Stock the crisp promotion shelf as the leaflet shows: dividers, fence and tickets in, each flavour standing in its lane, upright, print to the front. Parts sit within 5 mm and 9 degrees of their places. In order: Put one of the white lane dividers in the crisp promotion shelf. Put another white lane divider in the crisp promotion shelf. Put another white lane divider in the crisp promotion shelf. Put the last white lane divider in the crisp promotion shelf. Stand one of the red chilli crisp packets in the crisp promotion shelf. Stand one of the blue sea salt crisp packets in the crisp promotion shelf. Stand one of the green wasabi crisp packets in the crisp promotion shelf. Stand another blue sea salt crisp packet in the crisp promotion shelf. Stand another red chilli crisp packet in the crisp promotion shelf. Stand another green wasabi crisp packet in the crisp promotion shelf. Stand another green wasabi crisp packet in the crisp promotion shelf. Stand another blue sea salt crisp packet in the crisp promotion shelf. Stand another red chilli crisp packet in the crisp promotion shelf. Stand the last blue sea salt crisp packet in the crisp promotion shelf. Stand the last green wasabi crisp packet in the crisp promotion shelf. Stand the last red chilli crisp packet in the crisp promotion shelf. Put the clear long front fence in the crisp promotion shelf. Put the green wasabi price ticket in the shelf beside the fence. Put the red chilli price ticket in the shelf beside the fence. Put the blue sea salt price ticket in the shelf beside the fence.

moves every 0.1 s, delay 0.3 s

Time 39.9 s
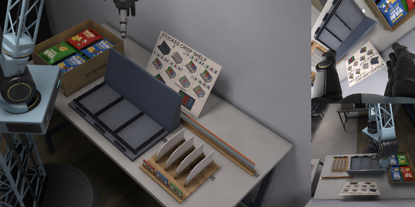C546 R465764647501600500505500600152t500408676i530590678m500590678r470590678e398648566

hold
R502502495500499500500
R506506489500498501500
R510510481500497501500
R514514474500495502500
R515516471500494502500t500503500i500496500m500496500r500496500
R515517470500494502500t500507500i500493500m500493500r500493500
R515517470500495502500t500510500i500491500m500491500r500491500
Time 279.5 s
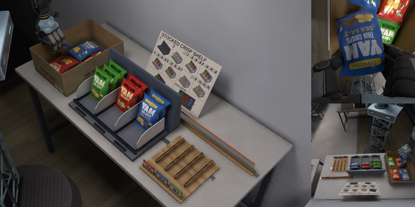C546 R361818675500600500584500446077t500448676i530548678m500547678r470547678e387642641

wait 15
R502507503
R504516507499500499500
R507528511498500498500
R508536514498500498500
R506536509499500498500
R502531502e489524515
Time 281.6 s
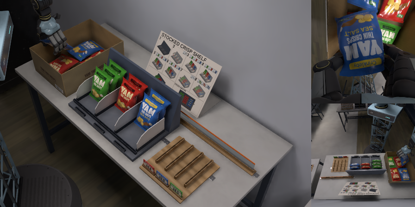C546 R363823677501600499584498446077t500448676i530548678m500547678r470547678e388646642

R498526497e485517514
R496522495
R497520493
R496520493
R497519493
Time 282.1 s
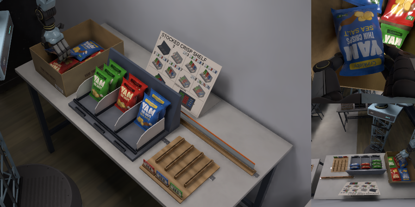C546 R364839680503600497584496446077t500448676i530548678m500547678r470547678e386663650

R496519494
R497518494
R496515495e486510508
R498508497t500500499i500500499m500501500r500501500e491507505
R498502500i500502500m500502500r500503500e496501502
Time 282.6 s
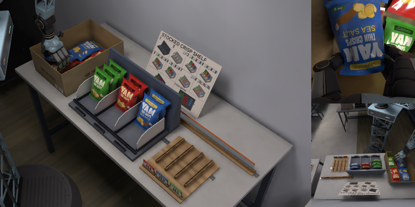C546 R362852677503600498584496446077t500448676i530548678m500547678r470547678e380671655

Rt500496500i500506500m500506500r500507500e498500501
R499499500t500500501i500503500m500502500r500503500
R499499501t500497501i500505500m500505500r500505500
R499499501t500498500i500502500r500502500
Rt500494500i500505500m500507500r500505500
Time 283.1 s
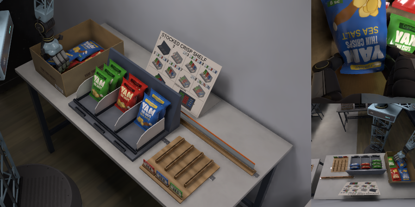C546 R361855676503600498584496446082t500446676i530551678m500551678r470551678e377674657

R499500500t500496500i500501500m500504500r500502500
R498500501t500493500i500504500m500504500r500505500
Rt500497500i500502500m500501500r500503500
R499499500t500496500i500505500m500503500r500506500
R499499500t500500499i500502500m500501500r500502500
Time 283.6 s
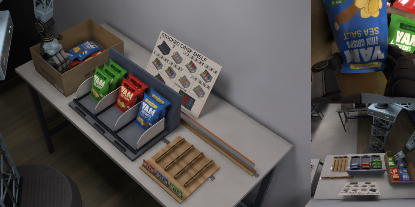C546 R360855676503600498584496446093t500441676i530555678m500558678r470555678e376674657

R498499501t500497500i500505500m500504500r500505500
Rt500499500i500502500m500501500r500501500
R499500500t500496500i500504500m500504500r500504500
R499500500t500499500i500501500m500501500r500501500
R499500501t500496500i500504500m500504500r500504500
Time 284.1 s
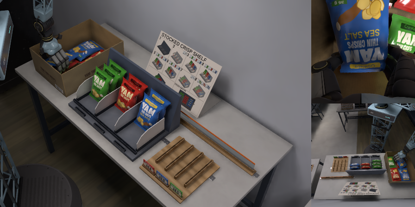C546 R360854676503600498584496446099t500438676i530560678m500560678r470560678e376674657

R499499501t500499500i500501500m500501500r500501500
R499499500t500496500i500504500m500504500r500504500
R499500500t500493500i500507500m500506500r500507500
R499500500t500490500i500510500m500509500r500510500
Rt500489500i500509500m500509500r500509500
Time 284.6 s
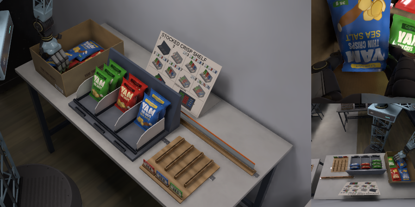C546 R359854677503600498584496446106t500435676i530564678m500564678r470564678e376674657

hold
hold
Rt500499500
R500499500
R500493500
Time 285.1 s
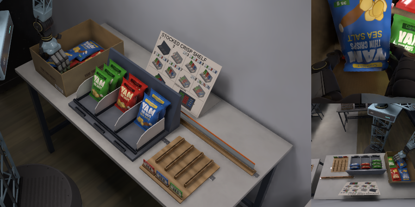C546 R359854677503600498584496446129t500423676i530575678m500575679r470575679e376674657

R500485500
R500479500
R500477499
R502475500500501500500e507478491
R504473501500502501500e510477489
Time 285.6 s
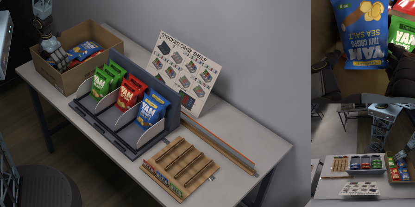C546 R359850677504600498584496446130t500422676i530575678m500575679r470575679e377671657

R512469504501504501500e520475483
R518466508501506501500e530475477
R518466513501507502500e531479476
R514469516501506502500
R507477516501504501500
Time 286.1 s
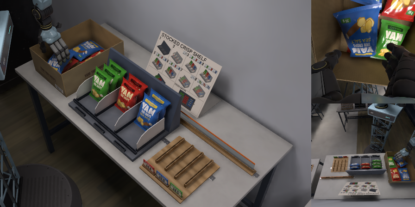C546 R361836678503600499582497443130t500422676i530575678m500575679r470575679e381658651

R502487512501502501500
R501494507
R500497503
hold
hold
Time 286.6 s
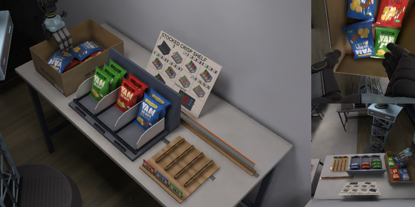C546 R367822686501600501577500436130t500422676i530575678m500575679r470575679e392650641

hold
hold
hold
hold
hold
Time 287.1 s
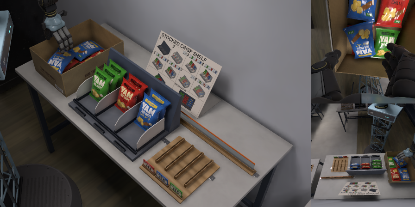C546 R367822686500600501577500436130t500422676i530575678m500575679r470575679e393650641

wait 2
R498508496500498499500
R495519492500494499500
R491532486500489498500
R490542481499485496500e463523529
R488546480499484496500
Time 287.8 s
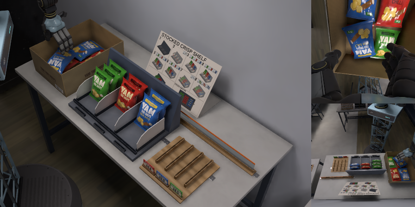C546 R367824685501600501578500438130t500422676i530575678m500575679r470575679e392650642

R489544482500485497500
R494537488500491498500
R499528495500497499500e486525511
R502522499501499499500
R501518500t500502500i500499500
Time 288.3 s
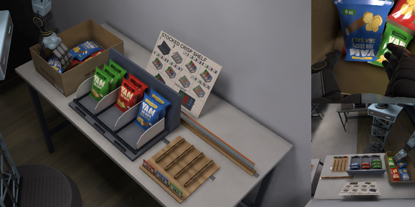C546 R361847676506600500592495460130t500422676i530575678m500575679r470575679e376664655

R501510500i500501500m500501500
R502503500t500505500i500499500m500499500r500499500
R502500499t500502500i500498500
R502500499t500503500i500496500m500496500r500496500
R502499499t500502500i500496500
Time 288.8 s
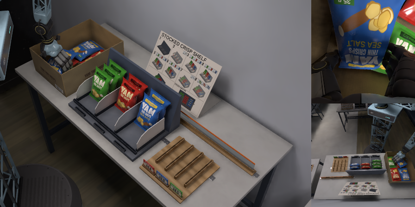C546 R362857676507600501592494462128t500424676i530575678m500576679r470575679e372675659

R502499499t500502500i500496500m500495500r500495500
R502500499t500502500i500495500
R502500499t500503500i500495500m500495500r500495500
R502499499t500506500i500495500
R502499499t500509500i500495500m500495500r500495500
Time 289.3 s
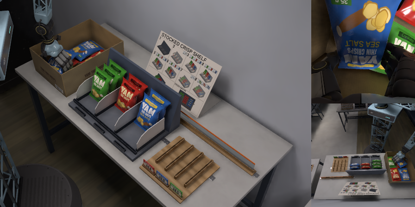C546 R363856675507600501592494461121t500427676i530571678m500571678r470571678e373675659

R502499499t500509500i500495500r500496500
R502499499t500508500i500495500m500495500r500495500
Rt500507500i500495500m500496500r500495500
R501498499t500506500i500495500m500495500r500494500
R502498499t500506500i500495500m500496500
